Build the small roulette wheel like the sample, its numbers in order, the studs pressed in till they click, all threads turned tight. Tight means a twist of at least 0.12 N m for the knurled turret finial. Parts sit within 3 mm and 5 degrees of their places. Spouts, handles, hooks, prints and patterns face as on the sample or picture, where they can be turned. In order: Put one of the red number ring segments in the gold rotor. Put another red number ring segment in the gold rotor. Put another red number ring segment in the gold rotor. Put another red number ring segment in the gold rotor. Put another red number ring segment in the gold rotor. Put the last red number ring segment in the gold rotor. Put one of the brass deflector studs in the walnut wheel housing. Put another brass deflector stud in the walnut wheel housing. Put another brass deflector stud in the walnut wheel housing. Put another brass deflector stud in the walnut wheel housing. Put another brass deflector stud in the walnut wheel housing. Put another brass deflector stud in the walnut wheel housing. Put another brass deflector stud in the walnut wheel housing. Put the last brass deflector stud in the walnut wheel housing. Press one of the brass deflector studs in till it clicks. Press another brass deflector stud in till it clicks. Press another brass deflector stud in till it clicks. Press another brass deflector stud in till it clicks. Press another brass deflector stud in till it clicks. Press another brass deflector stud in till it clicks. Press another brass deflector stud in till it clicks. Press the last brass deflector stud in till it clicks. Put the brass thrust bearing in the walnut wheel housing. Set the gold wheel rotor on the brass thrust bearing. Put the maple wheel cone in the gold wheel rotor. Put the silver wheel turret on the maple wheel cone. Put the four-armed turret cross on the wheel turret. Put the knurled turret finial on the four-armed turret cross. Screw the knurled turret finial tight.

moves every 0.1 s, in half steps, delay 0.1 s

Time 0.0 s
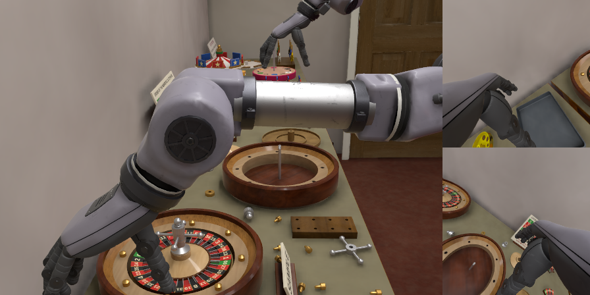C523 R544566547500600500400500509096t515488623i526605624m505606625r484606622l460602603e643494570 L467585344500600500600500491096t515512623i526395624m505394625r484394622l460398603e570535357

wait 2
Rr501490501l500498501
Rr504458494l505476507
Rr505437467l511447495
Rr504449447l512440467
Rr501478457l507462454
Rr500496479l502489466
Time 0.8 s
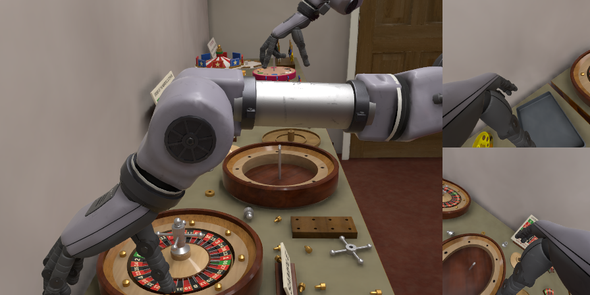C523 R544566547500600500400500509096t515488623i526605624m505606625r489540581l473540586e643494570 L467585344500600500600500491096t515512623i526395624m505394625r484394622l460398603e570535357

Rr500499493l499501485
Rr500500495l500501494
R495508506501496502500t500503501i500497501m500496500l500500496 L500488500
R486520515500490503500t500507501i499493501m500493500 L500468500
R476540524499486506500t500510501i499490501m500490500 L500450497
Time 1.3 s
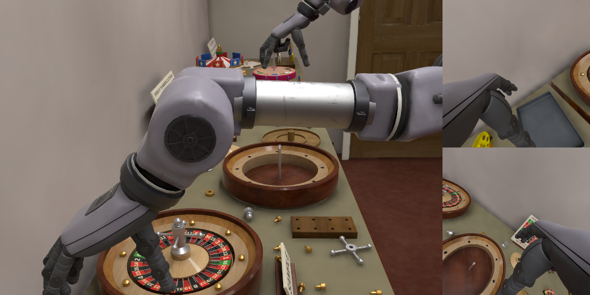C523 R543567548499600500400499507096t515489623i526604625m505604625r489540567l473538560e644499567 L467584345500600500600500491096t515512623i526395624m505394625r484394622l460398603e570535356

R466558536500482507500t500511501i499490500m500489500 L500440500
R462576536500480510500t500510500i499490500m500489500 L500436500
R462586536501482509500t500511500i499490500m500489500 L498434501
R468596532500484507500t500511500i499490500m500490500 L498438501
R476600522502486506500t500507500i500498500m500496500r500500499l500500499 L499450498
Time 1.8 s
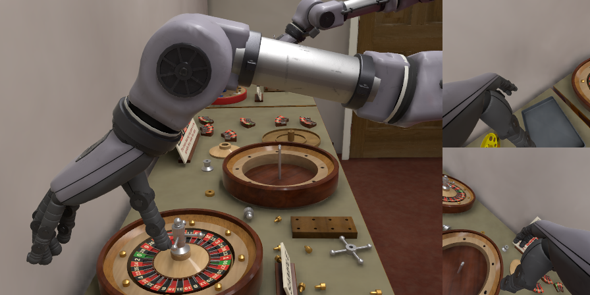C523 R534586557493600498401493491066t515506625i524587626m505587625r489540566l473537560e639523552 L467567345500600500600500491096t515512623i526395624m505394625r484394622l460398603e569533353

R486598515502490503500t501522498i499490499m500489498r500500497l500500498 L500456500
R493592507502494503500t500500499i500499500m500498500r500500499l500501500 L502454499
R496574505t500505500i500496500m500496500 L500450500
R500556503t499491501i500503500m500503501r500500502l500500501 L500448500
R501536502 L498454501
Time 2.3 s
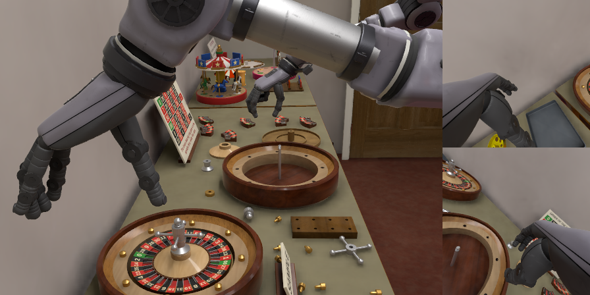C523 R531609559490599498402490485048t515517624i523580626m505579625r489540565l473538559e630534540 L467554344500600500600500491096t515512623i526395624m505394625r484394622l460398603e567531350

R500524500 L500464500
R501512502m500501500 L500476500
L500484500
R500500500 L498492501
hold
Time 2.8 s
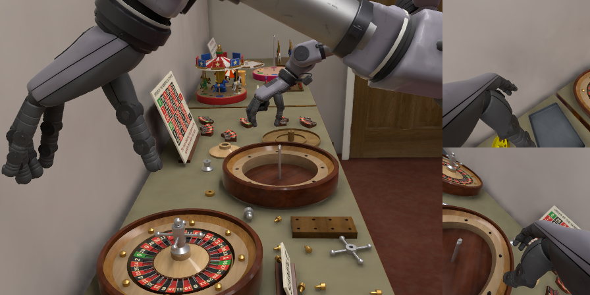C523 R531614560490599499402490485055t515512625i524582625m505582625r489540566l473538559e628535539 L467547344500600500600500491096t515512623i526395624m505394625r484394622l460398603e565529349

L500500500
hold
hold
B500498500
B501493502
B502485504
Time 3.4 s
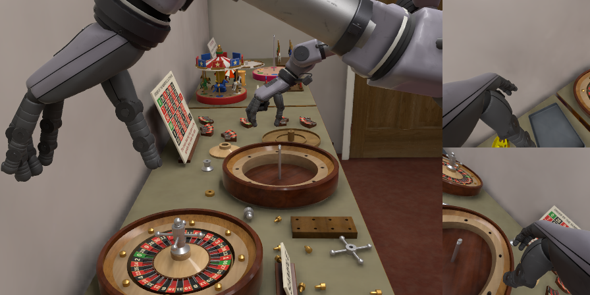C523 R531614560490599499402490485055t515512625i524582625m505582625r489540566l473538559e628536540 L467546345500600500600500491096t515512623i526395624m505394625r484394622l460398603e565529350

B503477506
B504470507
B505464509
B506457511
B506451512
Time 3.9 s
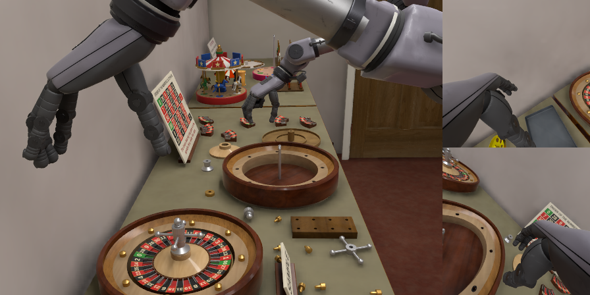C523 R527614572490599498402490482055t515512625i524582625m505582625r489540566l473538559e624536557 L468546355500600500600500494096t515512623i526395624m505394625r484394622l460398603e567529365

B507446513
B508440515
B509437516
B509434516
B510432516
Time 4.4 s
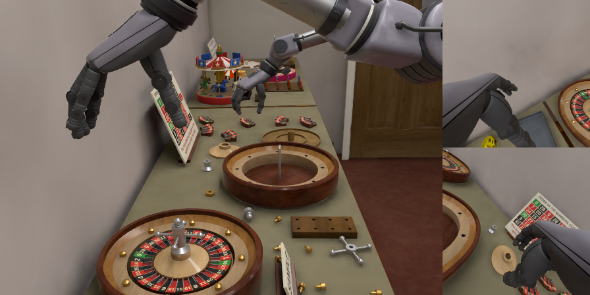C523 R518614598490599498403490477055t515512625i524582625m505582625r489540566l473538559e616536589 L471547379500600500600500499096t515512623i526395624m505394625r484394622l460398603e569529394

B510429517
B510427518
B510427519
B510427518
B510428518
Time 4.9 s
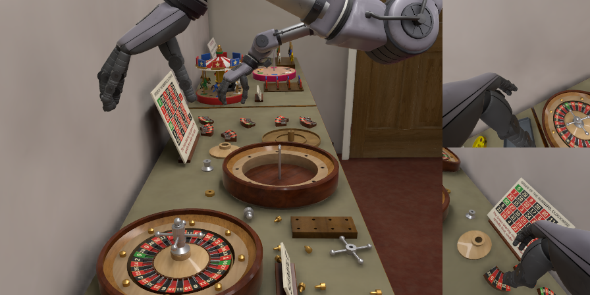C523 R505614629490599497405490471055t515512625i524582625m505582625r489540566l473538559e603536627 L473547407500600500600500506096t515512623i526395624m505394625r484394622l460398603e569529430

B510431517
B510435516
B509437516
B508441515
B507446513
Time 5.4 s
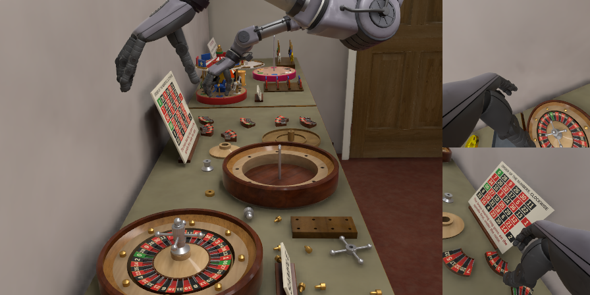C523 R491614658491599497407490465055t515512625i524582625m505582625r489540566l473538559e589535660 L472547434500600500599500512096t515512623i526395624m505394625r484394622l460398603e568529461

B507451512
B506458510
B505464509
B504470508
B503477506
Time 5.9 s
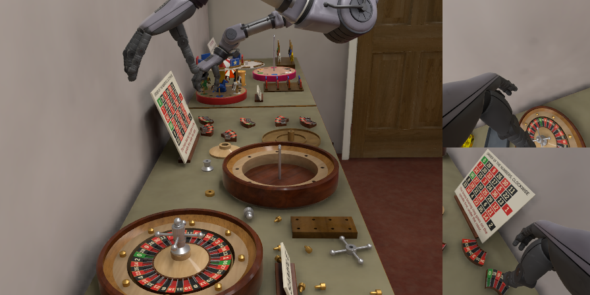C523 R481614676491599496408490461055t515512625i524582625m505582625r489540566l473538559e580535681 L471547451500600500599500516096t515512623i526395624m505394625r484394622l460398603e565529481

B501485503
B500492502
hold
hold
hold
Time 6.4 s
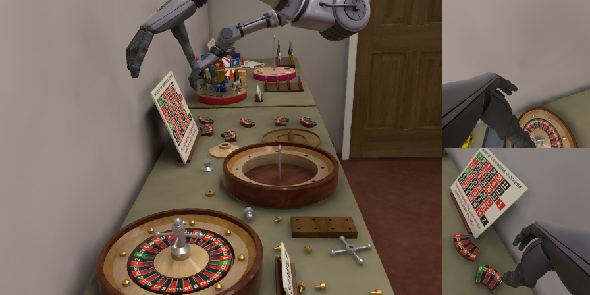C523 R478614680491599496409490460055t515512625i524582625m505582625r489540566l473538559e578535684 L471547456500600500599500517096t515512623i526395624m505394625r484394622l460398603e565529485

hold
hold
hold
R500504500 L500506500
R500518500e500518500 L500518500e500518500
R500534500e500536500 L500534500e500536500
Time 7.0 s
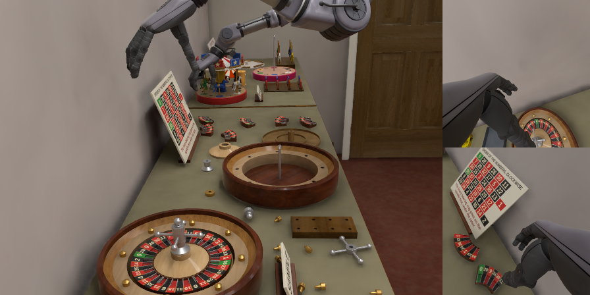C523 R478614680491599496409490460055t515512625i524582625m505582625r489540566l473538559e578537684 L471547455500600500599500517096t515512623i526395624m505394625r484394622l460398603e565530485

R500548500e499546498 L500548500e500546500
R500552500e497546495 L500550500e501544502
R500548500e498544497 L500548500e501544502
R500544500e499542498 L500544500e501544502
R498540501e500540500 L500540500e500542500
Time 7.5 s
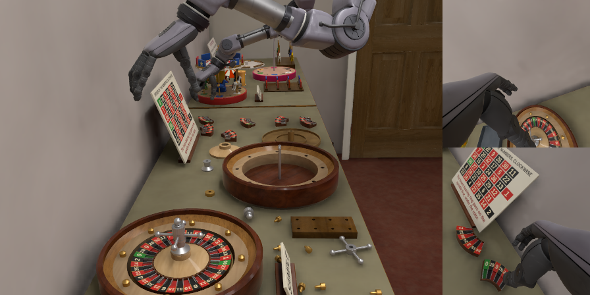C523 R479627680491599496409490460055t515512625i524582625m505582625r489540566l473538559e577549683 L471560455500600500599500517096t515512623i526395624m505394625r484394622l460398603e566542485

R498538501e501542502 L500538500e500542500
R501528502e506538508 L500528500e498540497
R501514502 L500514500
hold
hold
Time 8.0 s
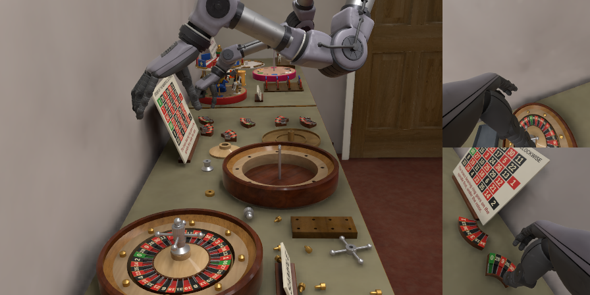C523 R478634680491599496409490460055t515512625i524582625m505582625r489540566l473538559e578556685 L471567456500600500599500517096t515512623i526395624m505394625r484394622l460398603e565550485

hold
hold
R497512502
R493524505
R495526503
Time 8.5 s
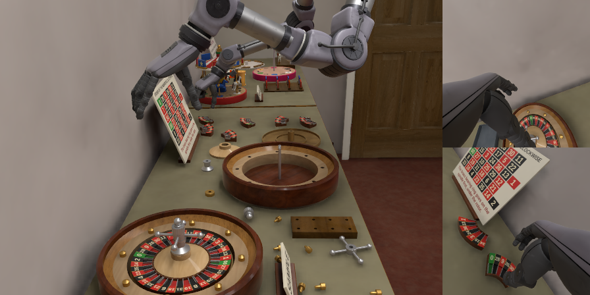C523 R478636680491599496409490460055t515512625i524582625m505582625r489540566l473538559e576557683 L471567455500600500599500517096t515512623i526395624m505394625r484394622l460398603e565550485

R498522501500498500500
R500516500
R500512500
hold
hold
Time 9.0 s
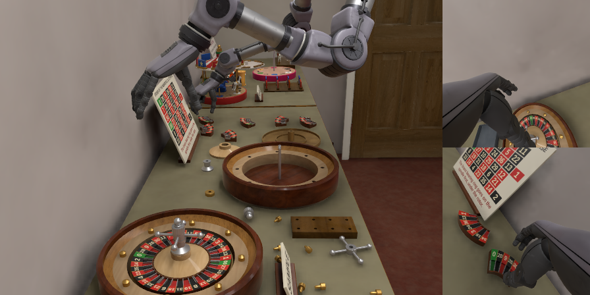C523 R478640681491599496409490459055t515512625i524582625m505582625r489540566l473538559e574557681 L471567455500600500599500517096t515512623i526395624m505394625r484394622l460398603e565550485

hold
hold
hold
R500516500
R498530501500498500500
R499532498
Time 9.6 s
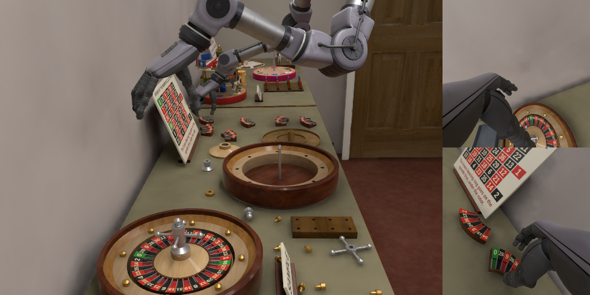C523 R477644681491599496409490459055t515512625i524582625m505582625r489540566l473538559e572558680 L471567455500600500599500517096t515512623i526395624m505394625r484394622l460398603e565550485

R500526500
R500520500
R500514500
hold
R500502500
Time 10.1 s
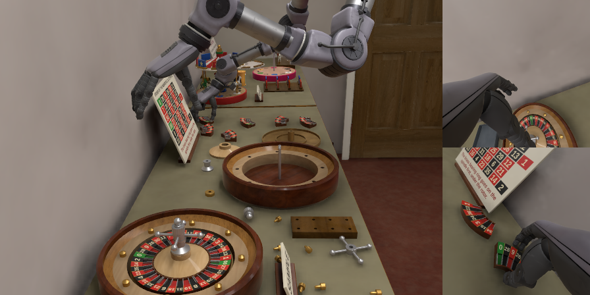C523 R477648681491599496410490459055t515512625i524582625m505582625r489540566l473538559e569559678 L471567455500600500599500517096t515512623i526395624m505394625r484394622l460398603e565550485

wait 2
Rt500502500i500498500m500498500
Rt500505500i500495500m500495500
hold
Rt500504500i500495500m500495500
Rt500504500i500495500m500495500
Rt500505500i500495500m500495500
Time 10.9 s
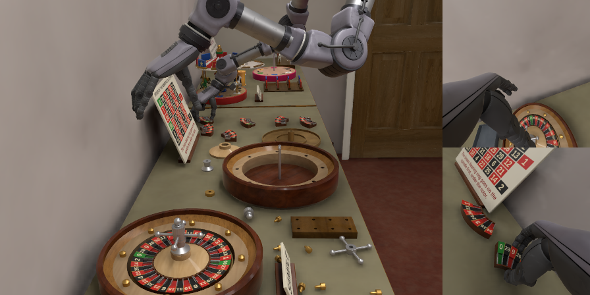C523 R477648681491599496410490459045t515516625i523576625m505576625r489540566l473538559e569559678 L471567455500600500599500517096t515512623i526395624m505394625r484394622l460398603e565550485

Rt500501500i500495500m500498500
Rt501504499i500499500
Rt501510498i500497499m500496499r500500498l500500499
Rt501516497i500495499m500494498r500500497l500500497
Rt501515497i499493499m500493498
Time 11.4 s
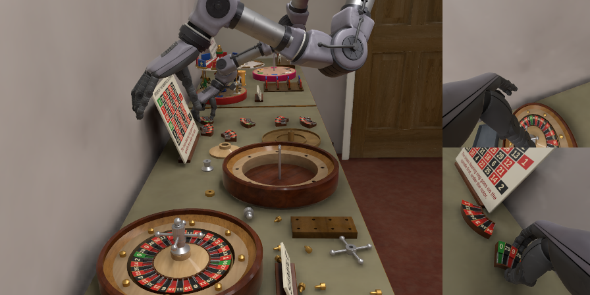C523 R477648681491599496410490459040t515519624i523574625m505574625r489540565l473538558e569559678 L471567455500600500599500517096t515512623i526395624m505394625r484394622l460398603e565550485

Rt501515498i499492499m500492498r500500497
Rr500500497l500500498
Rl500500498
Rt501515497r500500497l500500498
R500496500l500501498 L500496500
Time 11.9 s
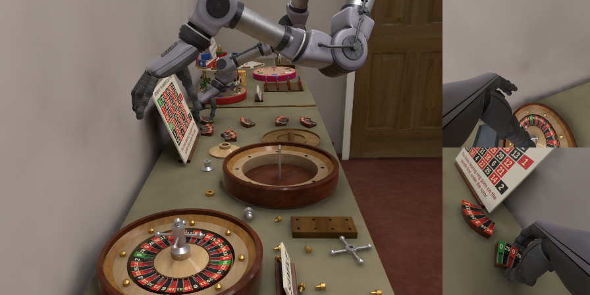C523 R477648681491599496410490459040t515519625i523573625m505573625r489540560l473538555e569559678 L471567455500600500599500517096t515512623i526395624m505394625r484394622l460398603e565550485

R498478501 L501476502
R500458500499502498500r500501497l500501498 L501452504498500501500
R502442496499512496500 L507430520495498503500
R506436491501522494500 L516418540493498505500
R509450484501530492500r500501499l500501499 L527428564490498507500
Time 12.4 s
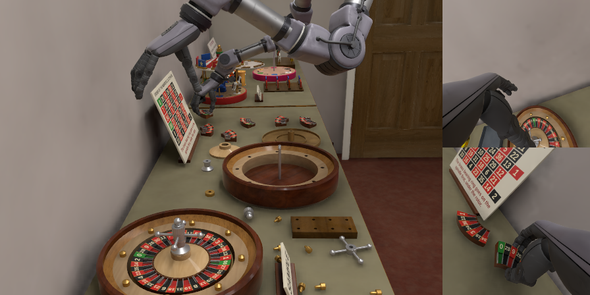C523 R478637680493600497406492466040t515519624i523573625m505573625r488541557l473539552e577558681 L473554460498600497598503518096t515512623i526395624m505394625r484394622l460398603e563549485

R508468480503536491500 L534440581488498511500
R508482477503538491500 L537458584488496511500
R510488476503536491500 L533472575489496508500
R508492477502538489500 L524482559492498506500
R510494479502538489500 L516494540493500505500
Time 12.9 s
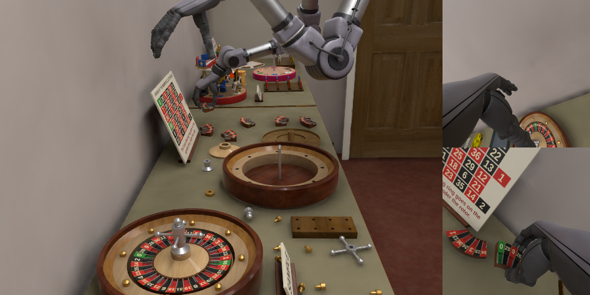C523 R481631675502600500400502498040t515519624i523573625m505573625r488542556l472540552e583562673 L481543479489598487597514520096t515512623i526395624m505394625r484394622l460398603e562557504

R510496476502538489500 L510502525
R510496479503536491500 L506508513498500501500
R508498480503534491500
R507500483501530492500
R504500488501522494500
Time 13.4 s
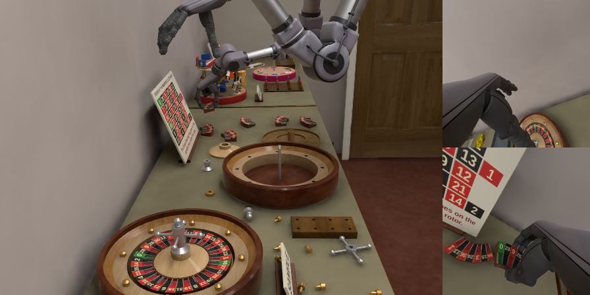C523 R484631669511599500405510530040t515519624i523573625m505573625r488542556l472540552e582566661 L482543482487598485597516519096t515512623i526395624m505394625r484394622l460398603e563559510

R503498493501516494500
R502500496502510496500
R500500497500506497500
hold
hold
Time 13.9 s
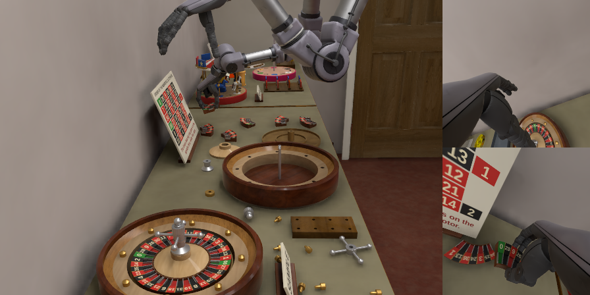C523 R484631668514599499409513539040t515519624i523573625m505573625r488542556l472540552e581567658 L482543482487598485597516519096t515512623i526395624m505394625r484394622l460398603e563559510

B500501499
B498506495
B494515486
B490526475
B487537464
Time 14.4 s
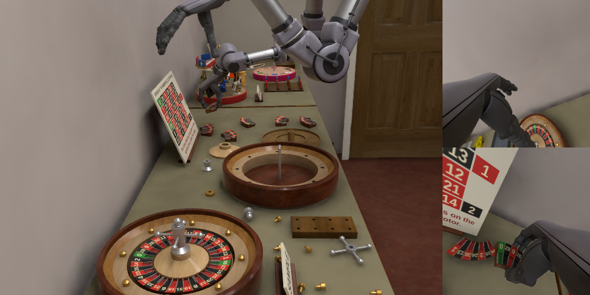C523 R490630667514599499410513542040t515519624i523573625m505573625r488542556l472540552e587567654 L481543481487598485598516516096t515512623i526395624m505394625r484394622l460398603e563559506

B484546455
B482553449
B480559443
B480563439
B479564438
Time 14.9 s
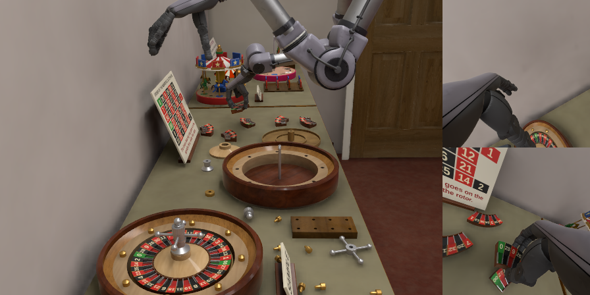C523 R522631659513599496420513559040t515519624i523573625m505573625r488542556l472540552e613567628 L477543479484598488599515496096t515512623i526395624m505394625r484394622l460398603e561559487

B479564439
B480561441
B482557444
B483550450
B485543457
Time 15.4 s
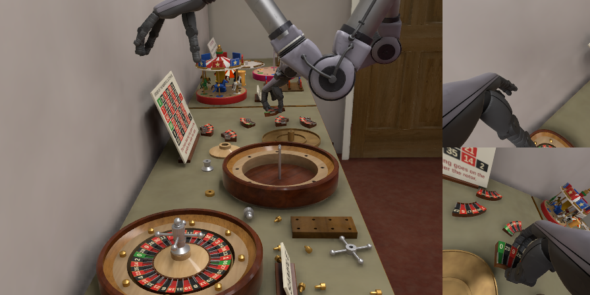C523 R553630644512599493434513574040t515519624i523573625m505573625r488542556l472540552e636567594 L471543477482598491596515476096t515512623i526395624m505394625r484394622l460398603e556559467

B488534467
B492523478
B495513488
hold
hold
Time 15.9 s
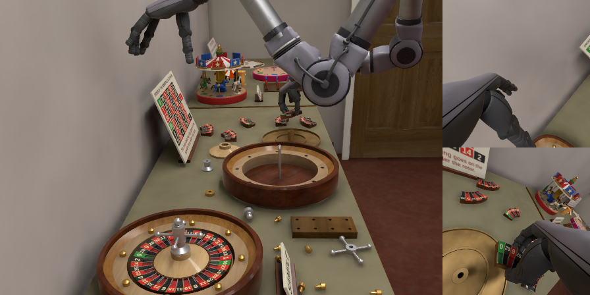C523 R563631637511599492440513579040t515519624i523573625m505573625r488542556l472540552e642567581 L469543476481598493594515469096t515512623i526395624m505394625r484394622l460398603e553559460

hold
hold
hold
hold
R496500498504506502500
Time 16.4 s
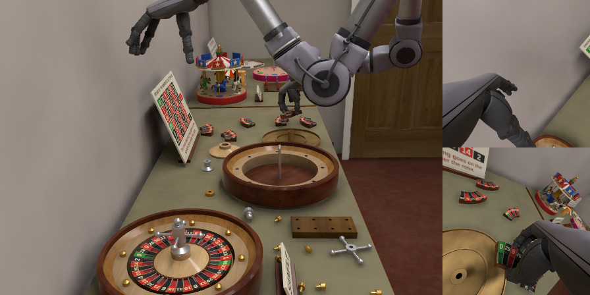C523 R563631637511599492440513579040t515519624i523573625m505573625r488542556l472540552e642567581 L469543477481598493594516469096t515512623i526395624m505394625r484394622l460398603e553559461

R492502496506514505500
R484508491510522508500
R480510492514526510500
R476514490515528511500
R478518489515528511500
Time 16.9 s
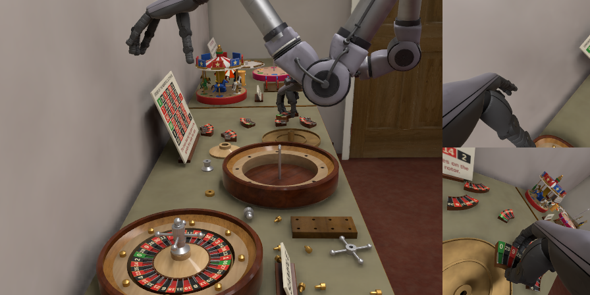C523 R558633636503600501456501590040t515519624i523573625m505573625r488542556l472540552e637569573 L469543476481598493594516469096t515512623i526395624m505394625r484394622l460398603e553559461

R479524490514524510500
R483526493511520509500
R489528495507514507500
R495528496505508504500
R499524498501504502500
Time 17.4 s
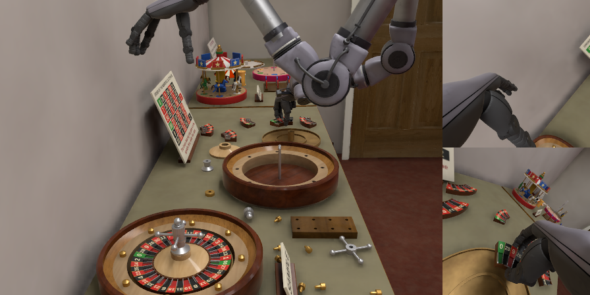C523 R554639634497599510471490595040t515519624i523573625m505573625r488542556l472540552e631569569 L469543476481598493594516469096t515512623i526395624m505394625r484394622l460398603e553559461

R500516500
hold
hold
hold
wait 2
R500506497502500499500
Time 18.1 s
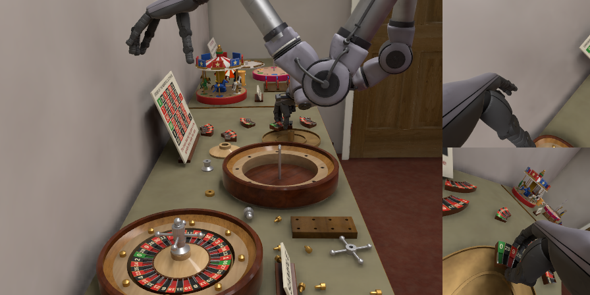C523 R554642634497600509472490595040t515519624i523573625m505573625r488542556l472540552e630569569 L469543476481598493594516469096t515512623i526395624m505394625r484394622l460398603e553559461

R498512494502502496500
R497516495
R497514500
R501514502
R501510502
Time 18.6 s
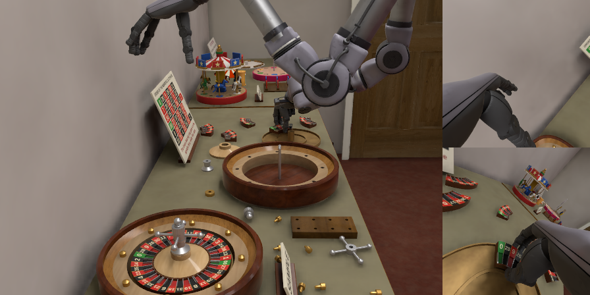C523 R554645634499599510473490596040t515519624i523573625m505573625r488542556l472540552e627569569 L469543476481598493594516469096t515512623i526395624m505394625r484394622l460398603e553559461

R498506501
hold
hold
hold
Rt501507499i500496499m500496499
Rt500499500i500499500m500499500
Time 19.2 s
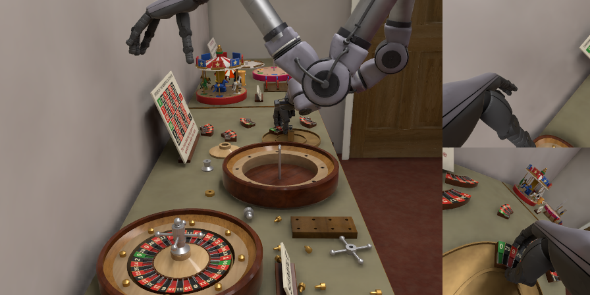C523 R554646634499599510472490596040t514519624i523574625m505573625r488542556l472540552e627569569 L469543476481598493594516469096t515512623i526395624m505394625r484394622l460398603e553559461

Ri500501500m500501500
hold
Rt500500499i500502500m500501500
Rt500499500m500501500
Rt500495500i500505500m500506500
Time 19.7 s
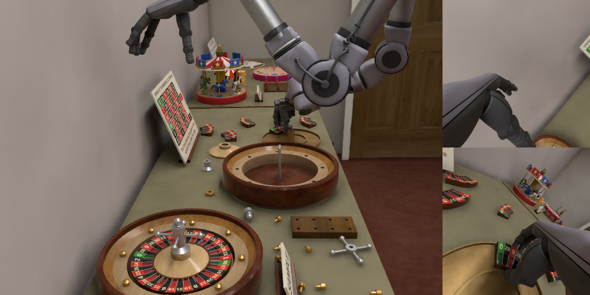C523 R554646634499599510472490596044t514517624i523575626m505575626r488542556l472540552e627569569 L469543476481598493594516469096t515512623i526395624m505394625r484394622l460398603e553559461

Rt500495500i501505500m500506500r500499505l500499504
Rr500498506l501498505
Rt501499500r500499507l500498506
Rr500499505l500499504
Rr500500504
